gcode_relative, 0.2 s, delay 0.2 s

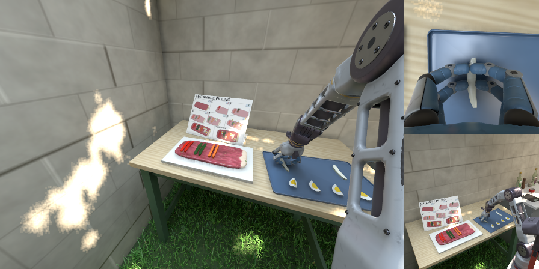R 879 -258 15, 35 -7 -93, -21 -98 0, 0, tips 18 -10 128, 18 6 127, -18 14 131, -18 -14 131. Base. Camera 333 186 460, 89 -4 -46, -4 -100 0

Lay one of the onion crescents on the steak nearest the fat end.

G91 G1 X-0.2 Y0.1 Z17.1 A0.0 B0.0 C0.0 S0.2
